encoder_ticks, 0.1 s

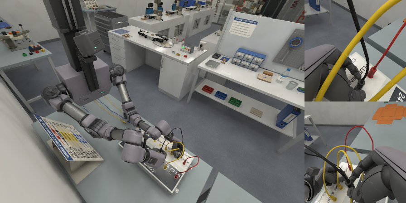R joints 67 -18 57 27 -91 27, 683 61 234, -32 63 -71, 95 27 -18, 1, tips 14 36 124, 22 59 126, 5 44 67, -12 41 59, -28 39 54. L joints 41 -11 71 -23 -69 86, 739 199 76, 54 -43 -72, -43 -88 20, 11, tips 16 -27 124, 22 -64 126, 5 -43 74, -11 -40 66, -27 -38 60. Torso joints 338. Base. Camera 877 -247 936, -50 54 -68, 69 72 6
2807,1841,2702,2359,1010,2353,1,14,36,124,22,59,126,5,44,67,-12,41,59,-28,39,54,2510,1923,2860,1786,1266,3028,11,16,-27,124,22,-64,126,5,-43,74,-11,-40,66,-27,-38,60,338,0,0,2048

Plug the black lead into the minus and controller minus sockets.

2807,1841,2702,2359,1010,2353,0,16,41,122,21,54,124,5,44,67,-12,41,59,-28,39,54,2512,1922,2861,1783,1264,3029,12,16,-27,124,22,-63,126,5,-44,74,-11,-40,66,-27,-38,59,338,0,0,2048
